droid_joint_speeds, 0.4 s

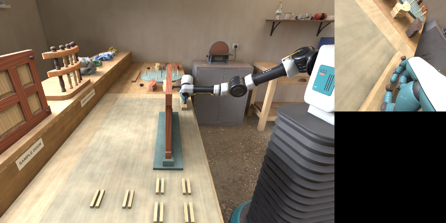R joints 47 29 36 -18 -81 72, 484 -623 39, -13 1 -99, -5 -100 0, 11, tips 17 29 106, 18 65 107, 6 44 74, -9 40 66, -21 39 59. Torso joints 402. Base. Camera 837 611 598, -16 -88 -44, -98 18 1

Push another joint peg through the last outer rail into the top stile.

[0.01, -0.01, -0.05, -0.01, 0.04, 0.02, 0.93, 0.000, 0.004, -0.003, 0.000, -0.006, -0.004, 0.000, 0.000, -0.008, 0.000, -0.001, -0.008, -0.001, 0.001, -0.005, 0.000, 0.000, 0.000, 0.000]
